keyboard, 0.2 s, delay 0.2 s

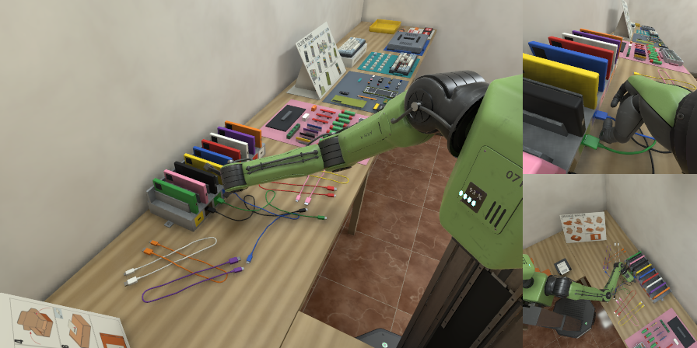R -115 746 842, -35 91 22, 51 -2 86, 16, tips 18 25 107, 17 67 107, 7 44 70, -10 41 62. Base. Camera 789, -2 63 78, 100 2 0

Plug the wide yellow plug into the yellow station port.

> d6 r5 w2 i2 q6 j1 x3
